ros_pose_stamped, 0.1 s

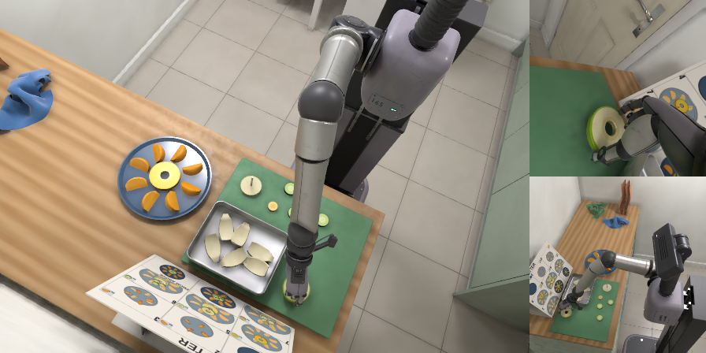R 599 1 39, 2 1 -100, 91 42 2, 45, tips 13 -1 105, 13 78 105, 5 37 58, -8 34 52. Base. Camera 801 -94 1016, -42 -11 -90, -44 89 10
pose: {position: {x: 0.5992, y: 0.0008, z: 0.0393}, orientation: {x: 0.540, y: 0.841, z: 0.010, w: 0.004}}
gripper: {position: 0.0454}
thumb: {thumb_x: 0.0127, thumb_y: -0.0005, thumb_z: 0.1049}
index: {index_x: 0.0130, index_y: 0.0780, index_z: 0.1055}
middle: {middle_x: 0.0052, middle_y: 0.0368, middle_z: 0.0576}
ring: {ring_x: -0.0083, ring_y: 0.0338, ring_z: 0.0520}
base: {forward: 0.0000, left: 0.0000, turn_left: 0.000}

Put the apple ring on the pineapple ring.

pose: {position: {x: 0.5970, y: -0.0082, z: 0.0778}, orientation: {x: 0.541, y: 0.841, z: 0.010, w: 0.003}}
gripper: {position: 0.0306}
thumb: {thumb_x: 0.0129, thumb_y: 0.0075, thumb_z: 0.1056}
index: {index_x: 0.0133, index_y: 0.0700, index_z: 0.1061}
middle: {middle_x: 0.0052, middle_y: 0.0368, middle_z: 0.0559}
ring: {ring_x: -0.0083, ring_y: 0.0337, ring_z: 0.0510}
base: {forward: 0.0000, left: -0.0001, turn_left: 0.000}
